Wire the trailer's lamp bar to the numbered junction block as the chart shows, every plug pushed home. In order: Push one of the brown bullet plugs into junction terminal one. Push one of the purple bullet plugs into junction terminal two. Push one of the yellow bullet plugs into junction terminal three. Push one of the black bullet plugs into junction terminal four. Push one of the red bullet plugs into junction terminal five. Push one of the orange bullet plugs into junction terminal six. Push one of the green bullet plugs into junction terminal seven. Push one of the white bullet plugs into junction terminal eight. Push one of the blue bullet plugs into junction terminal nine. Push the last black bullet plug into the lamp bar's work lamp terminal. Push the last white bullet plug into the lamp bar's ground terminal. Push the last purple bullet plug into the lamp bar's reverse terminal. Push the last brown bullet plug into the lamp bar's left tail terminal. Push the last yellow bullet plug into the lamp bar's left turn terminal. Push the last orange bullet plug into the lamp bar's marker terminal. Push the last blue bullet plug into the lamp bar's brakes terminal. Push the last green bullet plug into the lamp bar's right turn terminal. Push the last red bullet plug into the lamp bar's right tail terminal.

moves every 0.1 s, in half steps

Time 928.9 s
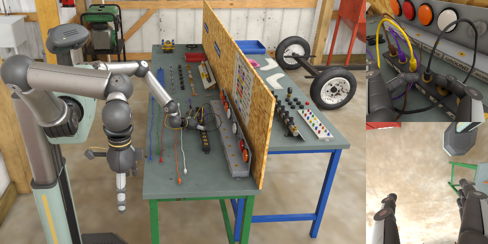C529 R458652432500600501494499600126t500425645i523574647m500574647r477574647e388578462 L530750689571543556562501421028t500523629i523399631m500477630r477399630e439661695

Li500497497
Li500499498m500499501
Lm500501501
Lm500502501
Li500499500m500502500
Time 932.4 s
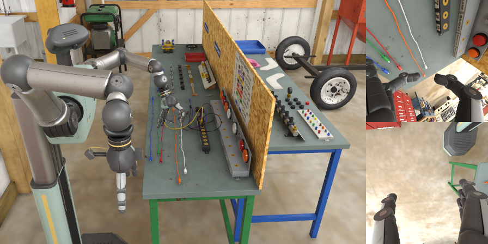C529 R458652432500600501494499600126t500425645i523574647m500574647r477574647e388578462 L491716637534585459587455478025t500523629i523397629m500480631r477398629e410649715

L486524475490494535500
L490530484494490536500e556500477
L494532493498486535500
L500528498500484535500
L500532498498484535500
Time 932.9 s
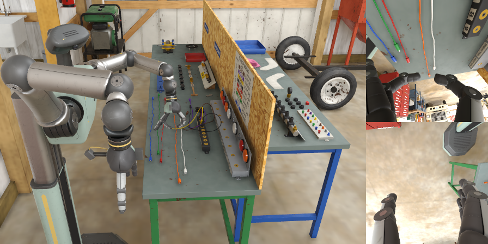C529 R458652432500600501494499600126t500425645i523574647m500574647r477574647e388578462 L490724633509590458599486491025t500523629i523397629m500480631r477398629e423650709

L500534498497484531500
L500540500495482530500
L500546502490480529500
L499534502492486518500
L499512502
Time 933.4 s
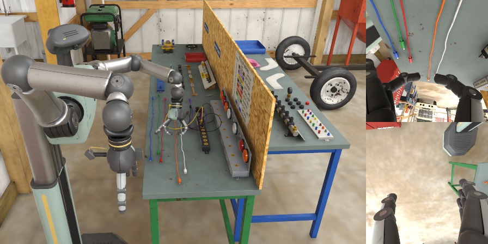C529 R458652432500600501494499600126t500425645i523574647m500574647r477574647e388578462 L489734633494588453599510506025t500523629i523397629m500480631r477398629e431655704

L498498500498500500500
hold
hold
hold
B495495500
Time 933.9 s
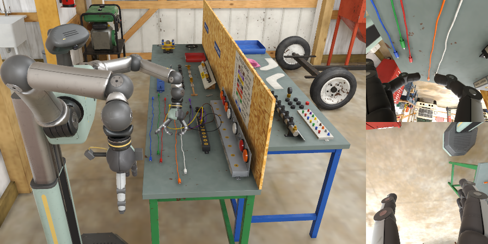C529 R458652432500600501494499600126t500425645i523574647m500574647r477574647e388578462 L489734633494588452599510505025t500523629i523397629m500480631r477398629e431655704

B485485500
B474473500
B468466500
B466464499
B469468499
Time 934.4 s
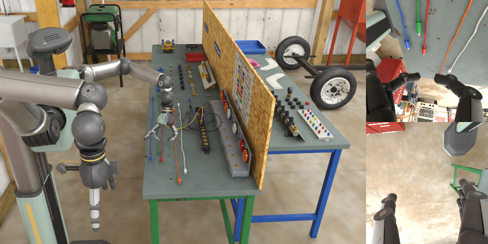C529 R442652414500600501495499600126t500425645i523574647m500574647r477574647e375578448 L474733616494588452599509505025t500523629i523397629m500480631r477398629e418655690

B477477500
B490489501
hold
hold
L501502506500500500500
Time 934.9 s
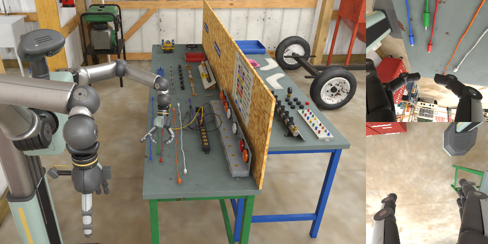C529 R441652412499600500494500600126t500425645i523574647m500574647r477574647e370578442 L472735613494587452599510505025t500523629i523397629m500480631r477398629e413655683

hold
L489492490
hold
hold
hold
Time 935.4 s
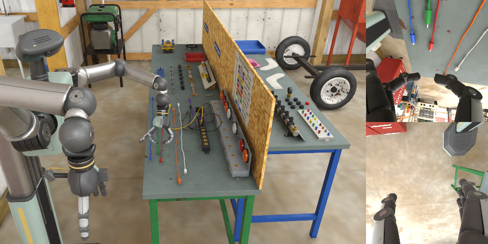C529 R440652410500600501494499600126t500425645i523574647m500574647r477574647e370578441 L471734612494588453599509505025t500523629i523397629m500480631r477398629e413655683

hold
L499524502
L494548501
L494554501
L496544501
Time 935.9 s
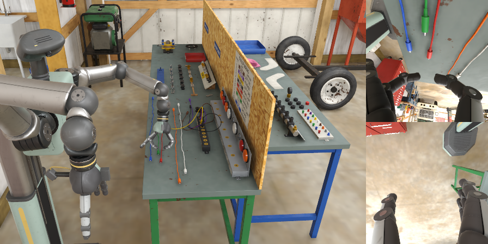C529 R440652411500600501494499600126t500425645i523574647m500574647r477574647e370578441 L471744612494588453599510505025t500523629i523397629m500480631r477398629e413658682

L498526500
hold
hold
L496498501
hold
hold
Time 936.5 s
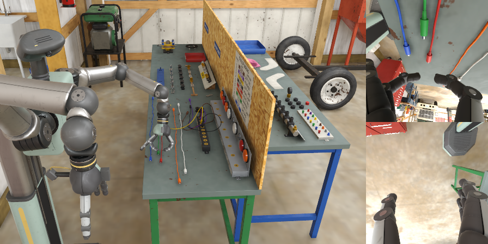C529 R440652411500600501494499600126t500425645i523574647m500574647r477574647e370578441 L471746612494588453599510505025t500523629i523397629m500480631r477398629e413660682

L495520497500494500500
L494542493500490500500
L494552493500490500500
L495552497500492500500
L496544499
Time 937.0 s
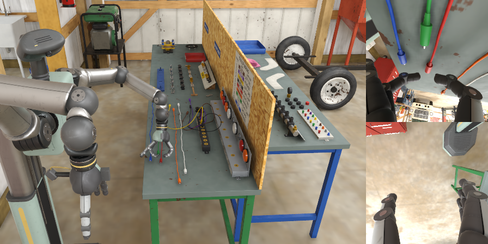C529 R440652411500600501494499600126t500425645i523574647m500574647r477574647e370578441 L470757611497588453599510512025t500523629i523397629m500480631r477398629e413665681

L498530500
L498514500
hold
Lt500500501
hold
Lt500499501m500502500
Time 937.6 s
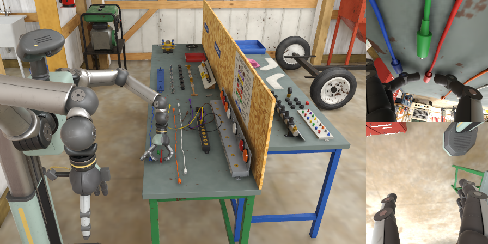C529 R440652411500600501494499600126t500425645i523574647m500574647r477574647e370578441 L470761611497588453599510512025t500522628i523397629m500480631r477398629e413667680

L498502499t500496501m500505500
L497502497m500505500
L497502495t500496501m500505500
L497502495t500497501m500505500
Lt500497501m500505500
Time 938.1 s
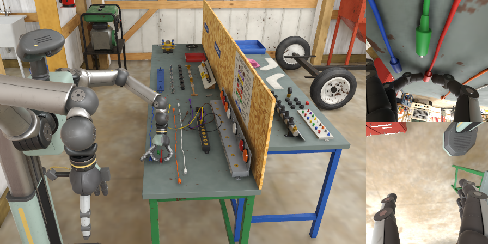C529 R440652411500600501494499600126t500425645i523574647m500574647r477574647e370578441 L471761610498588453599509513013t500517629i523397629m500487631r477398629e413667680

L495502497t500497500m500505499
Lt500497500m500505500
Lt500497498m500507496
L496498499t500489493i500503503m500520486r500505504
L496494501t500481486i500506505m500530473r500506505
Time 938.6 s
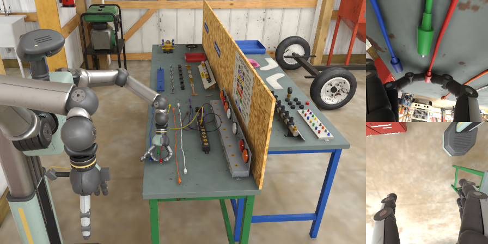C529 R440652411500600501494499600126t500425645i523574647m500574647r477574647e370578441 L470761610497588453599510512008t500515628i523399630m500490631r477400631e413667680

L498484500t500480486i500506505m500531472r500506505
L498476500t500481488i500506505m500529476r500506505
L498468500t500485491i500506505m500525481r500507505
L498460500t500488493i500506505m500521486r500507505
L498452500t500490494i500507505m500519487r500507504
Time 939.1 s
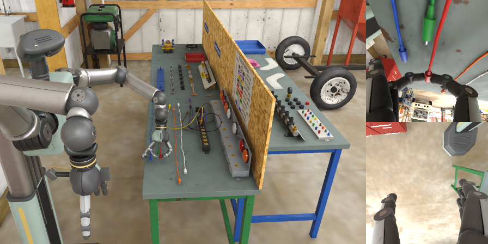C529 R440652411500600501494499600126t500425645i523574647m500574647r477574647e370578441 L470753610497588453599510513008t500515628i523408638m500490631r477410639e412664681

L499450502r500507504
L498468500r500507504
Lr500507504
Lr500507504
hold
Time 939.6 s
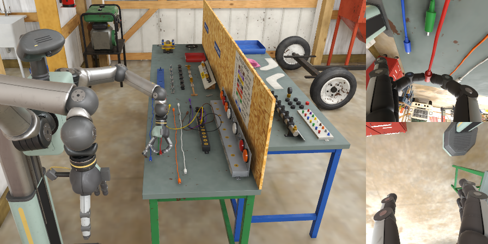C529 R440652411500600501494499600126t500425645i523574647m500574647r477574647e370578441 L470747610497588452599510512008t500515628i523413641m500490631r477420644e412662682

L497496505
L498474517503504495500
L497450531507506488500e482466519
L497436540509508477500
L496430544510512471500
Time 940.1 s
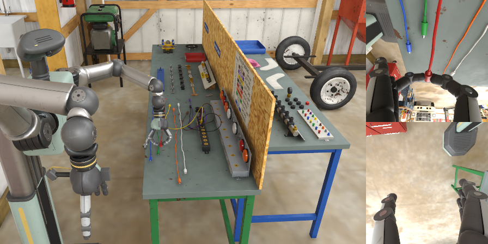C529 R440652411500600501494499600126t500425645i523574647m500574647r477574647e370578441 L471737617506590457600497507008t500515628i523413641m500490631r477422645e407656686

L498434544509512467500
L499444541506510466500
L501450539504508464500
L503454538506506464500
L504456544508504465500
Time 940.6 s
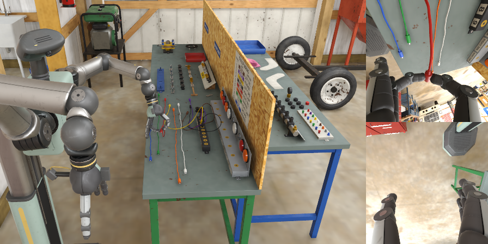C529 R440652411500600501494499600126t500425645i523574647m500574647r477574647e370578441 L472722628532587462594465498008t500515628i523413641m500490631r477422645e389651695

L510456551510504465500t500489494m500521485r500500499
L516460560515502466500
L521468565517498469500r500501500
L529474571522496470500t500490494m500519486
L533480572525498474500
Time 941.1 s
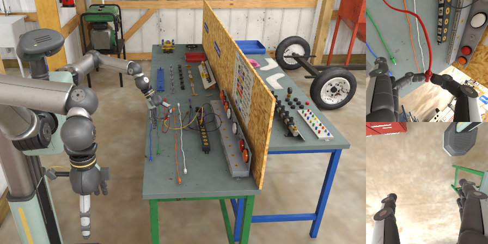C529 R440652411500600501494499600126t500425645i523574647m500574647r477574647e370578441 L479713646556579475579440490008t500515629i523413641m500490631r477423645e374648699

L538486575527496475500
L540492575527496477500t500488493m500521484
L542498574530496481500t500486491m500524481
L544500572533496482500t500484490m500527478
L546498565533498484500t500482488m500530474
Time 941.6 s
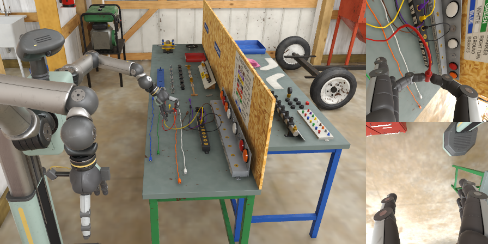C529 R440652411500600501494499600126t500425645i523574647m500574647r477574647e370578441 L491712667571571498568432473008t500515629i523413641m500490631r477423645e372649699

L550498562536498487500t500480486m500532470
L554498553537498489500t500478483m500534466
L558500544535498490500
L564500536535500492500e556508487
L568500525538502495500t500478484e566506484
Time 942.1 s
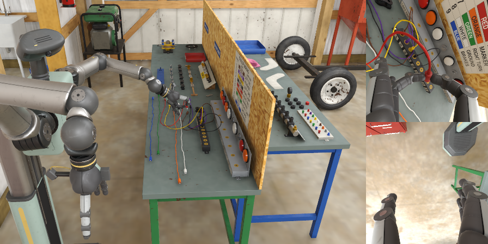C529 R440652411500600501494499600126t500425645i523574647m500574647r477574647e370578441 L508712680576561520562439450007t500515629i523413641m500490631r477423645e382651697

L569498513538502495500
L568502500536502498500
L563508496535502502500
L556516495536502504500
L546528495535502508500
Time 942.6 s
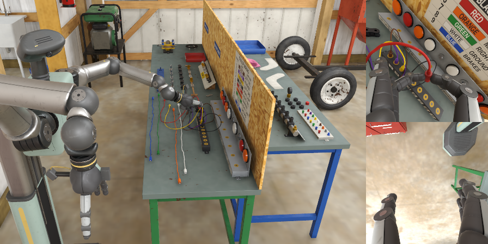C529 R440652411500600501494499600126t500425645i523574647m500574647r477574647e370578442 L526715681576553538561461431007t500515629i523413641m500490631r477423645e401654690

L535538494534500513500
L523544494532500515500
L514552497532502515500t500481487m500531471r500501501
L506564499531504511500t500484489i500502501m500528476r500505502
L500570500529504508500t500487492m500524481r500506502
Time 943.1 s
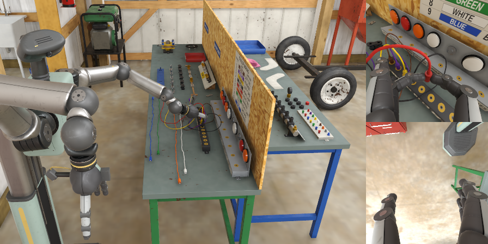C529 R440652411500600501494499600126t500425645i523574647m500574647r477574647e370578442 L531730680571548552562492422007t500515629i523415643m500490631r477425646e415659680

L496566501519502504500t500490494m500520485r500503501
L498554500510502500500i500497498r500499500
L498528500i500495497r500497499
hold
L496498501i500494496r500497499
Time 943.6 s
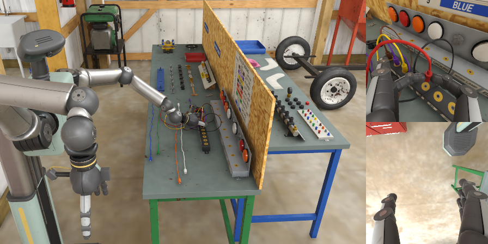C529 R440652411500600501494499600126t500425645i523574647m500574647r477574647e370578442 L531739680571545554562498421007t500515629i523415643m500490631r477425646e419663676

hold
L498498500
hold
hold
hold
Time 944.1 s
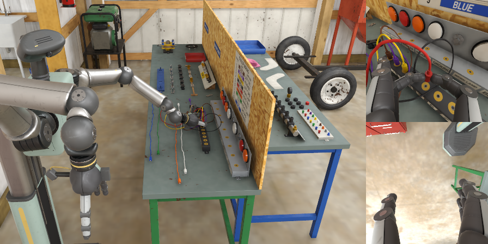C529 R440652411500600501494499600126t500425645i523574647m500574647r477574647e370578442 L531739680571545554562498421007t500515629i523416643m500490631r477423646e419663676

L496514499
L496528499
L496532499
L498526500
L498520500
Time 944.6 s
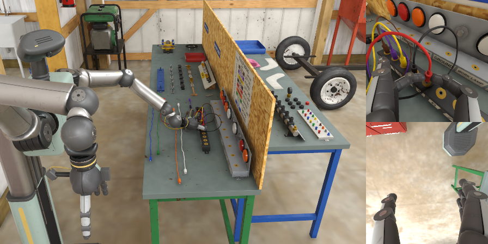C529 R440652411500600501494499600126t500425645i523574647m500574647r477574647e370578442 L531746680571545554561498421007t500515629i523416643m500490631r477423646e421666674

L498514500
L496508501
L496506501
L496508501498500500500t500488493m500523482
L496510501t500483490m500526480r500500499
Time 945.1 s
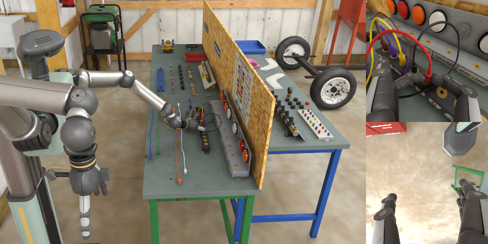C529 R440652411500600501494499600126t500425645i523574647m500574647r477574647e370578442 L531748680571545554562497421007t500515629i523416643m500490631r477423646e421667673

Lt500481487m500529476
L498508499t500479485m500532472
Lt500477483m500534468r500499500
Lt500477482m500535466
hold
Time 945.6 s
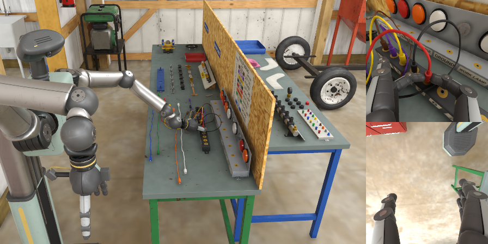C529 R440652411500600501494499600126t500425645i523574647m500574647r477574647e370578442 L531748680571545554562497421007t500514629i523416643m500489631r477422645e421668673

Lt500476482m500536466
hold
hold
L498506500
L498508500
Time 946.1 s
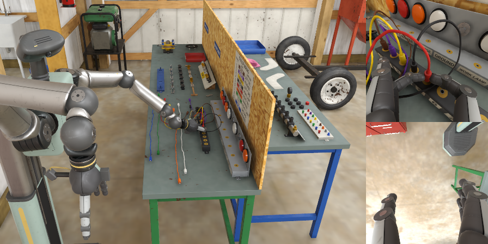C529 R440652411500600501494499600126t500425645i523574647m500574647r477574647e370578442 L531748680571545554562497421007t500514629i523416643m500489632r477422645e421668673

L496510499
L496512499
L498514499
L498514499
L496516499
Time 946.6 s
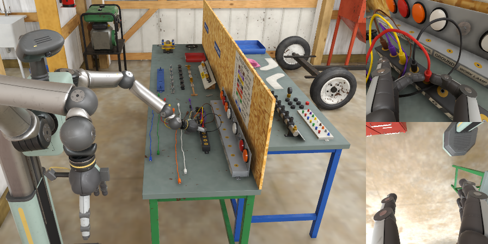C529 R440652411500600501494499600126t500425645i523574647m500574647r477574647e370578442 L531749680571545554562497421007t500514629i523416643m500489632r477422645e422668672

L496516501
L496514499
L496512499
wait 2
L496514499
L496516499
hold
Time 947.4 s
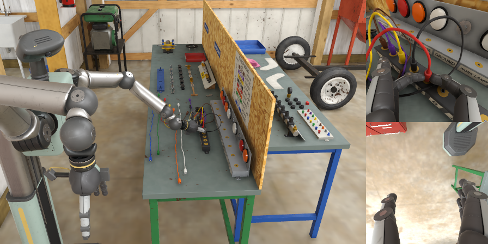C529 R440652410500600501494499600126t500425645i523574647m500574647r477574647e370578442 L531750680571544554562497422007t500514629i523416643m500489632r477422645e422669672

hold
L496512501t500478484i500497498m500534469r500498499
L496508501t500488492i500489493m500521484r500488494
L496504501t500500498i500483488m500501496r500486492
L496502501t500505500i500485489m500493499r500483490
L496500499t500506500i500491493m500492499r500487491
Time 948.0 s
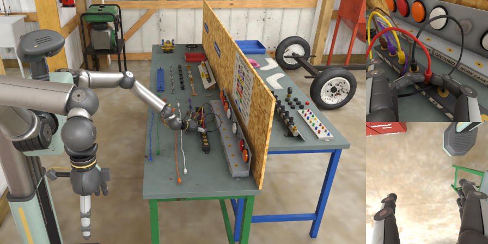C529 R440652411500600501494499600126t500425645i523574647m500574647r477574647e370578442 L531750680571545554562497421009t500515628i523404635m500488630r477409638e422668672

L496496501t500506501m500492500r500488491
L498484500500500502500t500503500i500496496m500497500
L498476500501500504500t500501500
L500472502501500504500i500497497m500501500
L501474504501500504500i500497498
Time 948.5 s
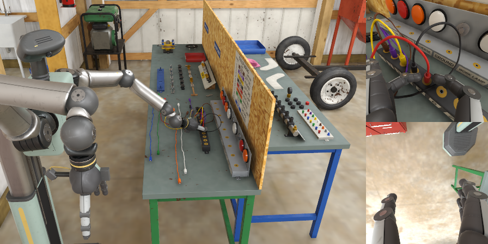C529 R440652411500600501494499600126t500425645i523574647m500574647r477574647e370578442 L531746680570546554562499421020t500520629i523401632m500482630r477398630e421666673

L499482502
L498494500i500497497
hold
hold
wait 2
Lt500497500m500503500
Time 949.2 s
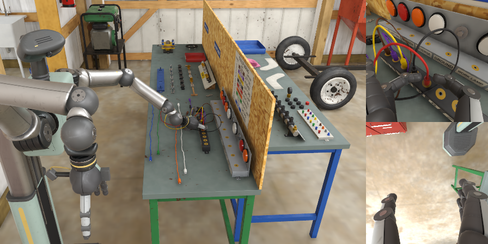C529 R440652411500600501494499600126t500425645i523574647m500574647r477574647e370578442 L531744680570547554562500421020t500520629i523398629m500482630r477398630e421665674

L499498502t500495500m500505500
hold
Lt500496500m500505500
Lt500497500
Lt500500499m500502499
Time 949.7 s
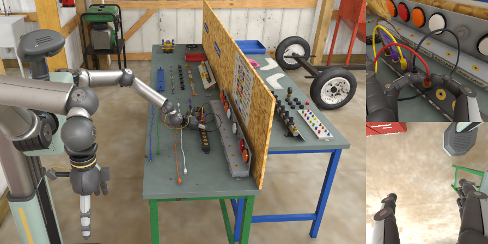C529 R440652411500600501494499600126t500425645i523574647m500574647r477574647e370578442 L531744680570547554562500421008t500514629i523398629m500489630r477398630e421665674

Lt500495497i500504503m500510495r500502501
Lt500498500i500499500m500500501r500499499
L496498501t500497499i500501501m500504498r500500499
Lt500500501i500498498m500496502
L499498502t500500501r500496496
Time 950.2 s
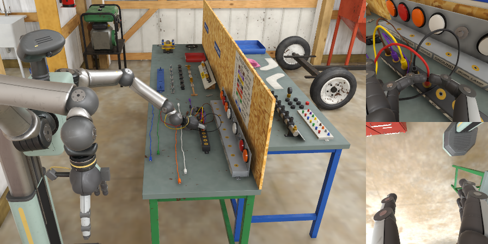C529 R440652411500600501494499600126t500425645i523574647m500574647r477574647e370578442 L531744680570547554562500421003t500512628i523398630m500491629r477402633e421665674

L499498502i500499499r500498498
hold
L496500501t500500501
L496502501r500498498
hold
L498502500
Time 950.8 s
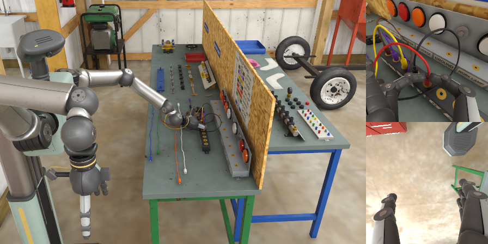C529 R440652411500600501494499600126t500425645i523574647m500574647r477574647e370578442 L531745680570547554562500421006t500513629i523397629m500489630r477404635e421665674

L498504500
L496506501
L496510501
L497516503
L495520503
